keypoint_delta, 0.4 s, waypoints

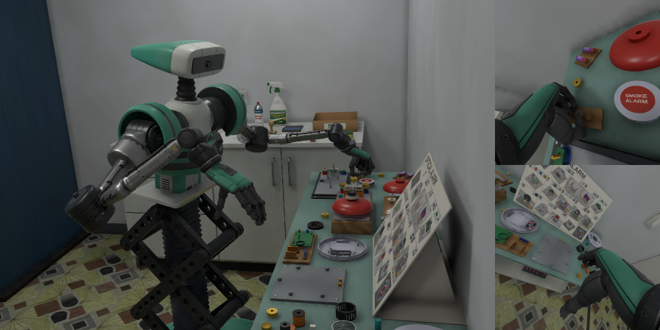R -51 455 1149, 0 100 -1, 92 0 -39, 96, tips 15 -12 123, 21 106 124, 4 106 125, -13 107 122, -28 104 102. L 419 644 1961, 0 100 1, -95 0 -30, 10, tips 17 -29 107, 18 -65 108, 7 -43 74, -10 -40 66, -21 -39 59. Base. Camera 648, -2 28 96, 100 7 0

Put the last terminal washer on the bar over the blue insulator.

R500500500t500500500i500500500m500500500r500500500l500500500 L500501499505501503492501499t500497500i502507501m500500500r500500500l500500500
